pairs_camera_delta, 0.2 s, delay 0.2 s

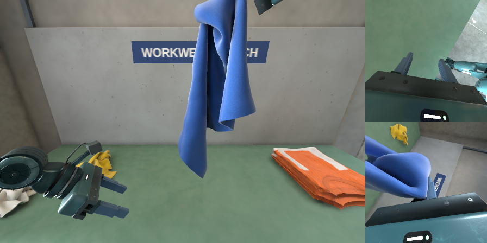R 59 -222 285, -68 16 72, -55 -76 -35, 5. L -156 200 364, 64 57 51, 40 32 -86, 65. Base. Head 0 20. Camera 1325, 0 -94 -34

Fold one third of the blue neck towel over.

R: position x=-2 y=-19 z=-9 rotation rx=+1.2 ry=-0.3 rz=+0.8 grip=-5 | L: position x=+28 y=-11 z=-5 rotation rx=+7.0 ry=-0.3 rz=-13.0 | base forward=+0 left=+0 turn_left=+0.0 | head pan=+0.0 tilt=+0.1
